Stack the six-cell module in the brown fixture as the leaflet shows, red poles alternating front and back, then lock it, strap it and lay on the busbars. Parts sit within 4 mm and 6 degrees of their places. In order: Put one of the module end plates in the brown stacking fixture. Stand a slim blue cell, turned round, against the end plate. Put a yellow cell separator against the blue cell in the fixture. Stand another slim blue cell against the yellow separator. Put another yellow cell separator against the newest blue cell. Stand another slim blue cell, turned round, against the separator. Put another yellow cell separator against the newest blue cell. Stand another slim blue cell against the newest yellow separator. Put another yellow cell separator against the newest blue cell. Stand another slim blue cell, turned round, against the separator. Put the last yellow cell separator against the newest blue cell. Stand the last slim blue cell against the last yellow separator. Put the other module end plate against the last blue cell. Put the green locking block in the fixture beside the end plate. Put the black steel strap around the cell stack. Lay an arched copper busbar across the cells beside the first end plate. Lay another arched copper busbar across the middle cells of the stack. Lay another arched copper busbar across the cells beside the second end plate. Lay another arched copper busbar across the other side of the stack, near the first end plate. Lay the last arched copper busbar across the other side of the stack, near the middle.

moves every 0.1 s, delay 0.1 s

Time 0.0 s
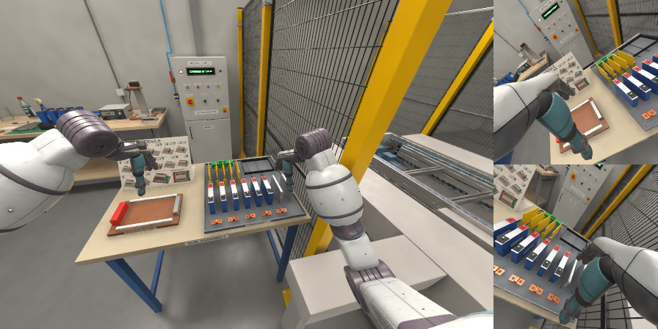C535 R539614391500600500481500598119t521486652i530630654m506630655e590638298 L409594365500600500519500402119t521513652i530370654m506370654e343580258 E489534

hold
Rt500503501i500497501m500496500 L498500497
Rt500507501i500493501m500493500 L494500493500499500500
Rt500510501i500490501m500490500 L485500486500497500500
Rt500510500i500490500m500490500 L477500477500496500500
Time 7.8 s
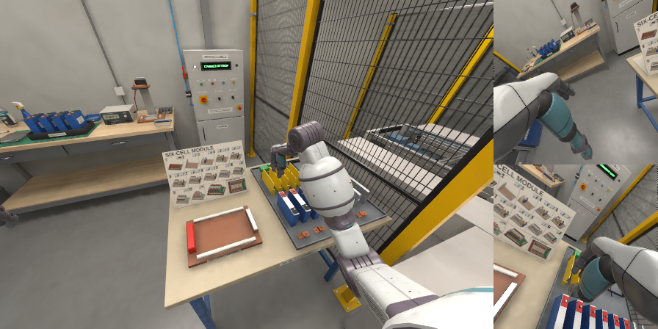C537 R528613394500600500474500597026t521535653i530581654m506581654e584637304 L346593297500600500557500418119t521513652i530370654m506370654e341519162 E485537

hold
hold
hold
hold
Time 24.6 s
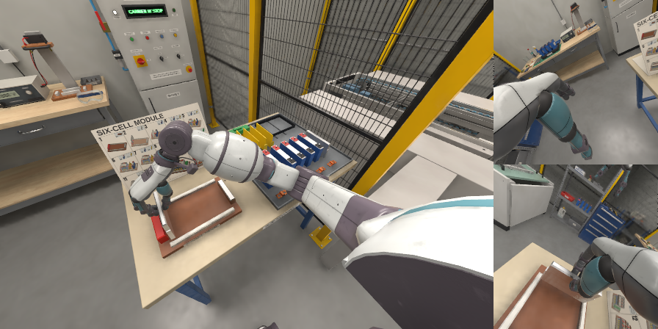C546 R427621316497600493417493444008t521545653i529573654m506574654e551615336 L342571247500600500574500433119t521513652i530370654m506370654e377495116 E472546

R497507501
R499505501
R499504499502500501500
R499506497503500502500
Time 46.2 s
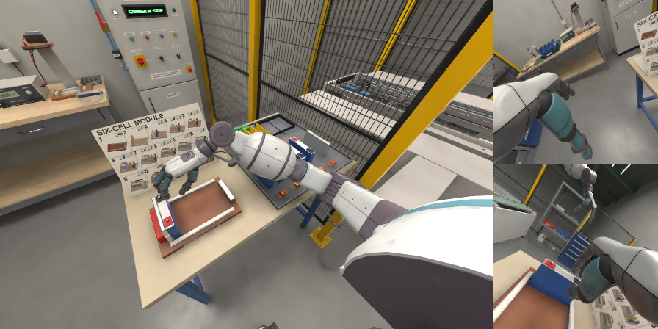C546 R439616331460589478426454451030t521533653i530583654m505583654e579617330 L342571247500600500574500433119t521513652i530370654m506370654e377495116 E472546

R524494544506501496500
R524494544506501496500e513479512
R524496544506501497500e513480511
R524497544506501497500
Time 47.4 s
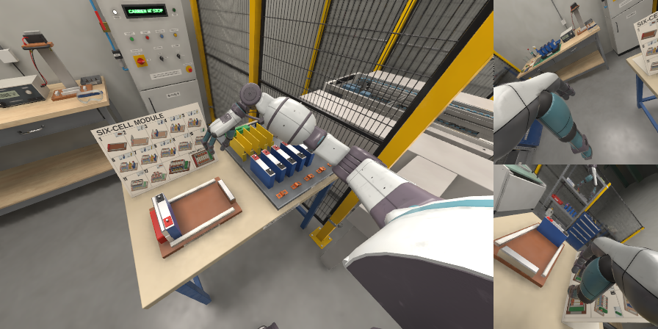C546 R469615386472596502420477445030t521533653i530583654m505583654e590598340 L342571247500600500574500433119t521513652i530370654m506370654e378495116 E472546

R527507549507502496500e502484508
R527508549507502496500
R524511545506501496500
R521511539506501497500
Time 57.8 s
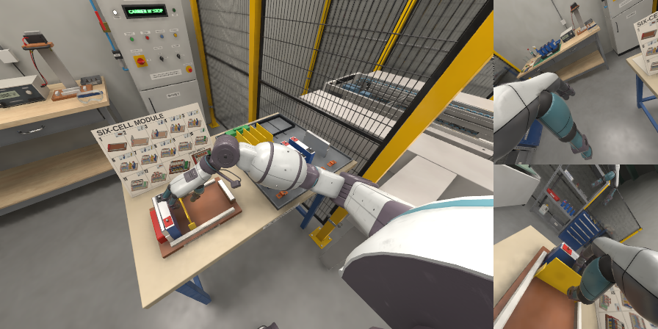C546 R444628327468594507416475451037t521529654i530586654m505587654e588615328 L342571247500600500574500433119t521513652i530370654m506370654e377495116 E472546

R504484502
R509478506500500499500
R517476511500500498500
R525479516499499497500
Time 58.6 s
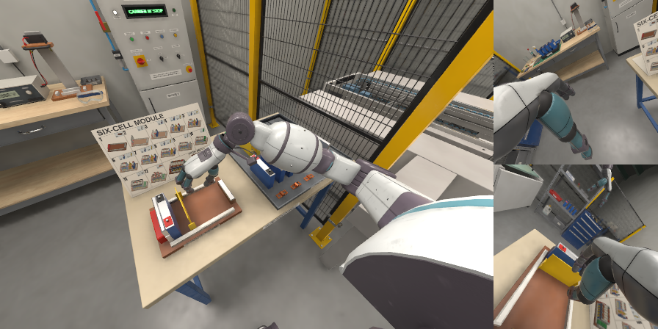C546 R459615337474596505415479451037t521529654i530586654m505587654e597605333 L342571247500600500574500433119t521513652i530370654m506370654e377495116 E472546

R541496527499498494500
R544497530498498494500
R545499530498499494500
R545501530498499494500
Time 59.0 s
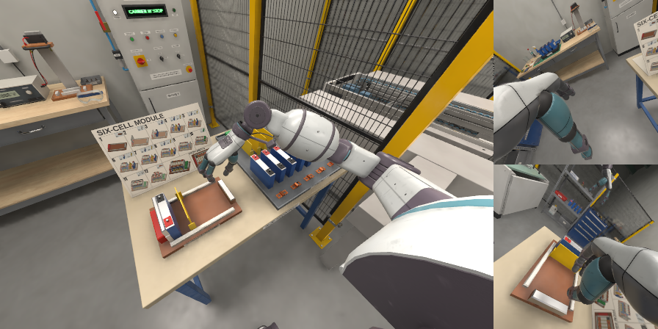C546 R476614348480598503416484449037t521529654i530586654m505587654e608597332 L342571247500600501574500433119t521513652i530370654m506370654e377495116 E472546

R543504528499498494500
R539505527499498494500e519482497
R536507525499499494500
R534507524499499494500
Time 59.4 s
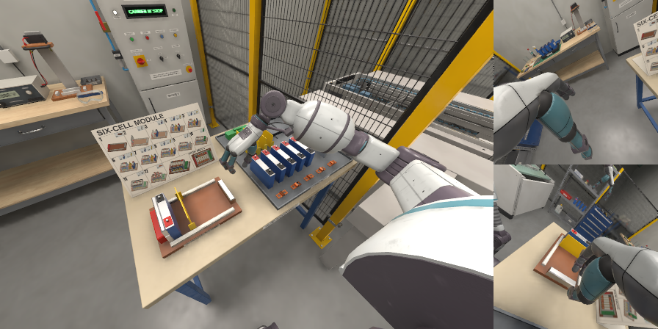C546 R493615359487599501416489447037t521529654i530586654m505587654e617589330 L342571247500600501574500433119t521513652i530370654m506370654e377495116 E472546

R534509523499499495500
R535510523499499495500
R534511522499499495500
R530510520499499495500
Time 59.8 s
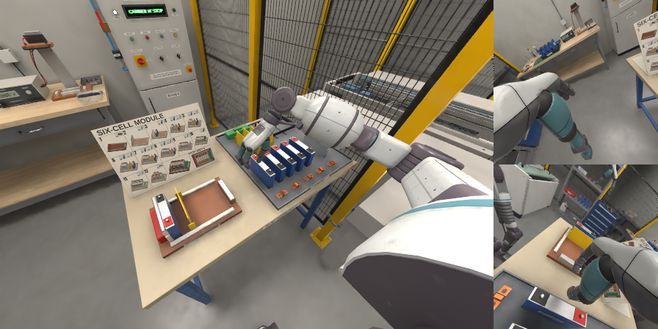C546 R507619368493600499416494446037t521529654i530586654m505587654e623585328 L342571247500600501574500433119t521513652i530370654m506370654e377495116 E472546

R523508516
R516506511500500497500
R508504506500500498500
hold
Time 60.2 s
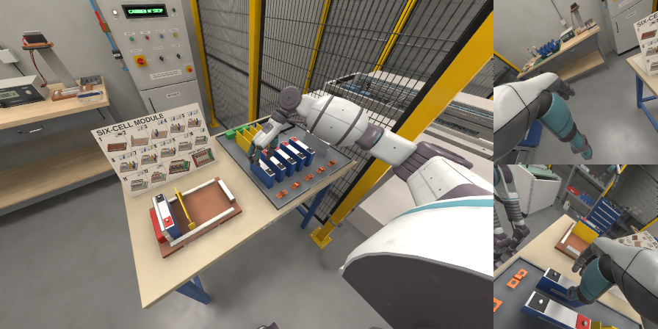C546 R516622374497600498416497446037t521529654i530586654m505587654e625583327 L342571247500600500574500433119t521513652i530370654m506370654e377495116 E472546

R501500501
hold
R500500500
hold
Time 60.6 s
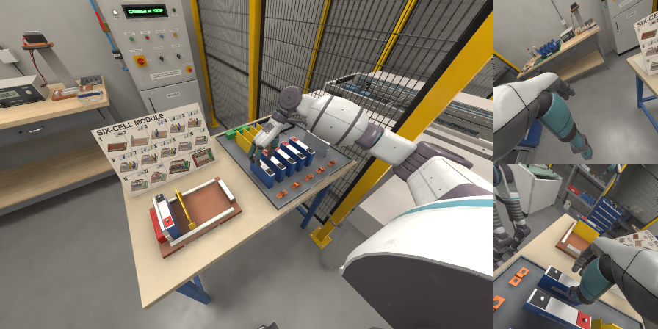C546 R517622374498600498416497446037t521529654i530586654m505587654e625583327 L342571247500600500574500433119t521513652i530370654m506370654e377495116 E472546

hold
hold
R500504500
R500509500
R500516500
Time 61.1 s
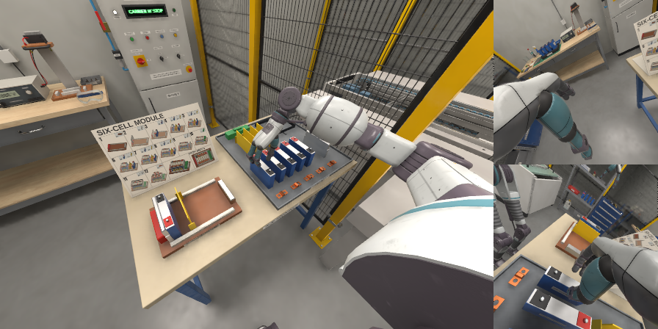C546 R517623374498600498416497446037t521529654i530586654m505587654e625583327 L342571247500600500574500433119t521513652i530370654m506370654e377495116 E472546

R500520500500499501500
R500518499
R499512500500500500500
R500505500
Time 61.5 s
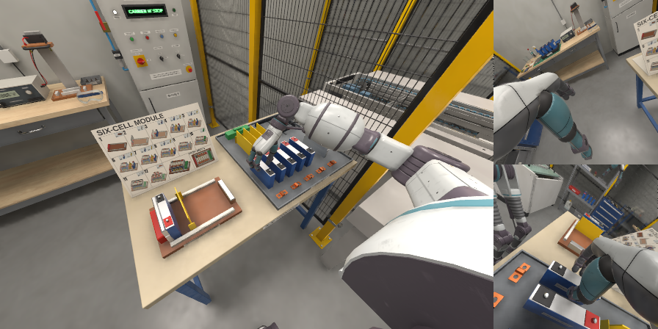C546 R516630374497600498417497445037t521529654i530586654m505587654e625585326 L342571247500600500574500433119t521513652i530370654m506370654e377495116 E472546

R500503500
hold
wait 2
Rt500506500i500497500m500497500
Rt500507500i500496500m500495500
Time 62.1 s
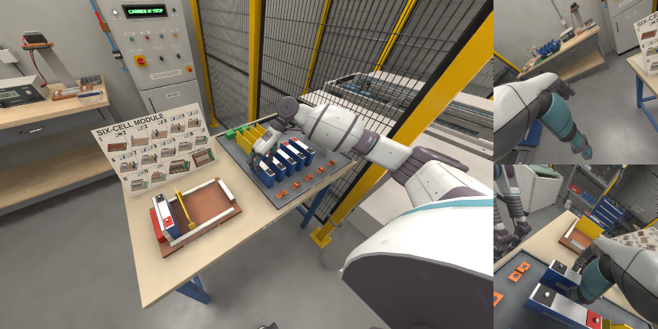C546 R516631374498600498416497445037t521529654i530586654m505587654e625586326 L342571247500600500574500433119t521513652i530370654m506370654e377495116 E472546

Rt500507499i500496500
Rt500506499i500495500m500495500
Rt501500500i500496500m500495500
Rt500499500i500498500m500495500
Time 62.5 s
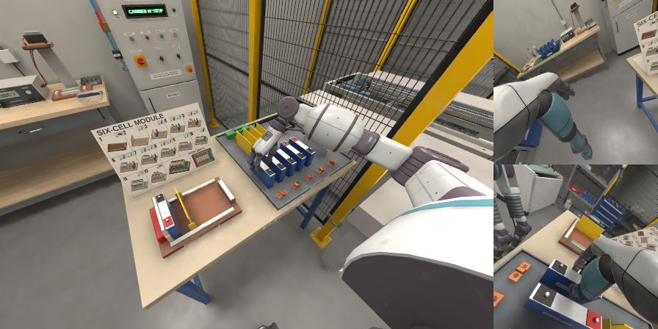C546 R516631374498600498416497445025t521536653i530581655m505582654e625586326 L342571247500600500574500433119t521513652i530370654m506370654e377495116 E472546

Rt501505499i500497499m500499499
R500500500t501517495i500491497m501497498
Rt503526492i499486495m501494497
Rt503527491i499485495m501492497
R499497499i499484495m500492497
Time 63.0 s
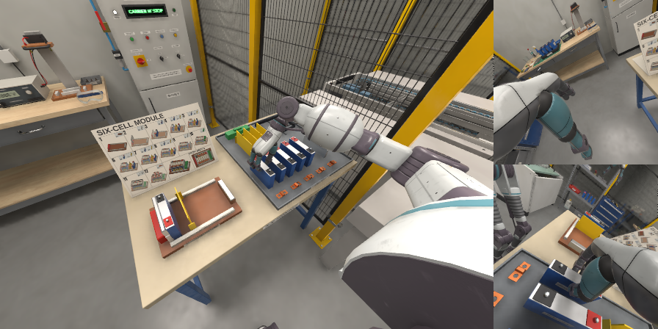C546 R516631374498600498416497445022t521537653i530579654m506580654e625586326 L342571247500600500574500433119t521513652i530370654m506370654e377495116 E472546

R498492498
R493484495499500501500e499495504
R484476490498500503500e496496506
R473471483498500504500
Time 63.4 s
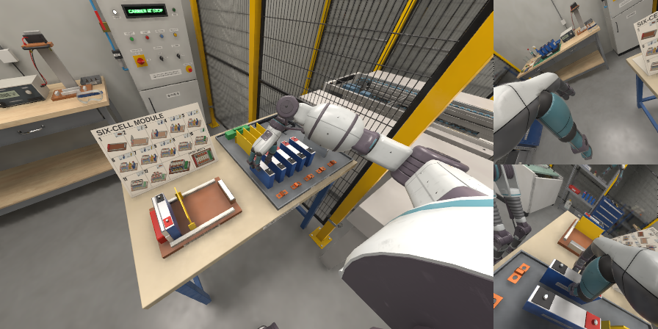C546 R515629373498600497416497445021t521538653i529579654m506580654e625585326 L342571247500600500574500433119t521513652i530370654m506370654e377495116 E472546

R463474476497500505500
R457478472496500506500
R454484470496500506500
R454486471496500506500
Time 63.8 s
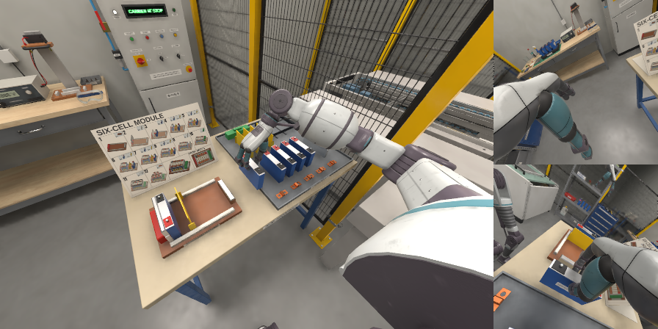C546 R502619364491599493417489446021t521538653i529579654m506580654e619587329 L342571247500600500574500433119t521513652i530370654m506370654e377495116 E472546

R455488471496500507500
R455490471496500507500e476517505
R455494471496500507500e475518504
R455499471496500507500e474520503
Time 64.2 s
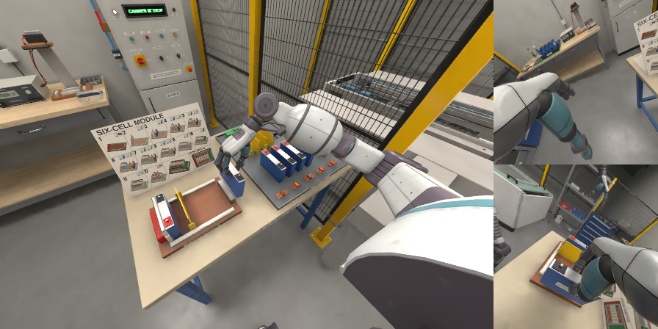C546 R483615352484598488418480446021t521538653i529579654m506580654e609595332 L342571247500600500574500433119t521513652i530370654m506370654e377495116 E472546

R455506470495500507500e473524500
R457508473496500507500e474524499
R462508476497500506500e475522497
R471507481497500505500e481517497
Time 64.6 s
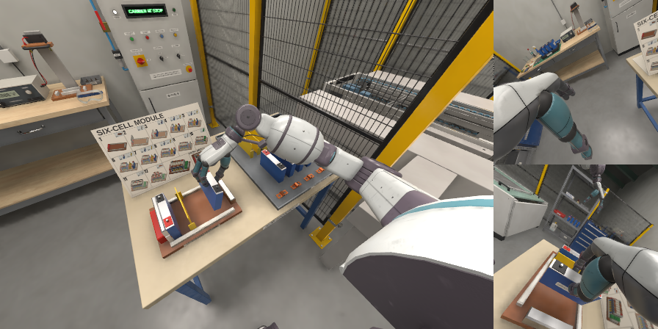C546 R465617341476595483420470448021t521538653i529579654m506580654e598603333 L342571247500600500574500433119t521513652i530370654m506370654e378495116 E472546

R480504487
R490502493499500502500
R497500497
R500499499
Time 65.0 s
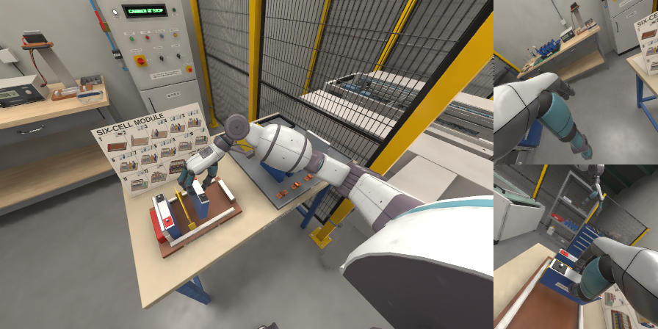C546 R455620335472594480422466448021t521538653i529579654m506580654e592608332 L342571247500600500574500433119t521513652i530370654m506370654e378495116 E472546

hold
R500498500500500501500
Rt502525492
hold
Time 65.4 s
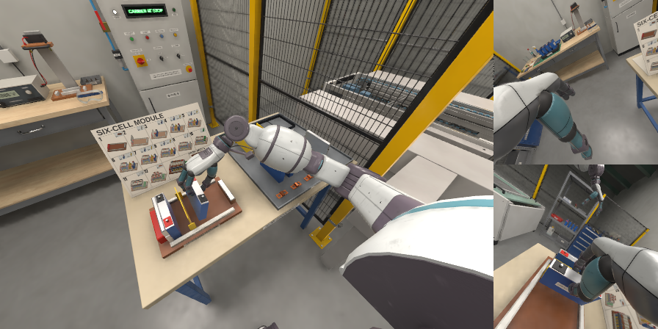C546 R455620334472594480422465448021t521538653i529579654m506580654e592609332 L342571247500600500574500433119t521513652i530370654m506370654e377495116 E472546

hold
R498501498499500502500
R495504496
R494509495499500502500
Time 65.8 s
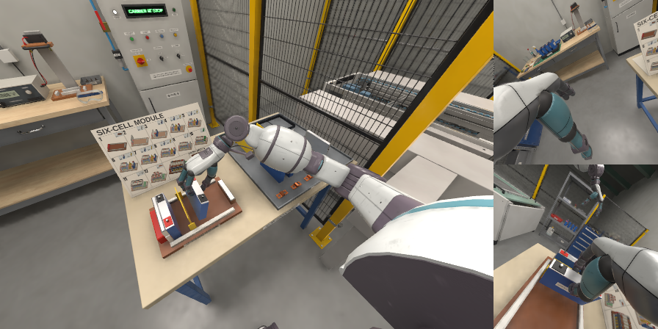C546 R454620334470593480422464448021t521538653i529579654m506580654e592609331 L342571247500600500574500433119t521513652i530370654m506370654e377495116 E472546

R494510495500500502500
R494511495
R493508495
R491503494
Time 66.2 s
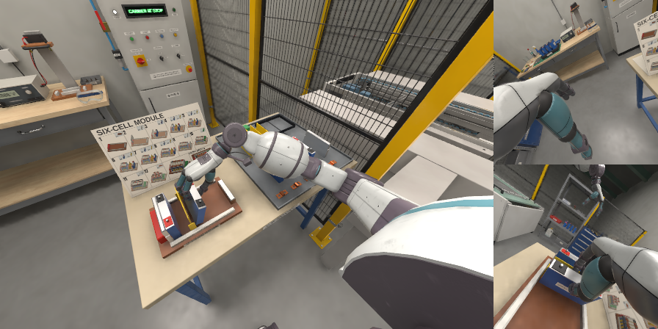C546 R452625332469593479423462449021t521538653i529579654m506580654e590613329 L342571247500600500574500433119t521513652i530370654m506370654e378495116 E472546

R490500493
R488498492
R488498492
R488498491
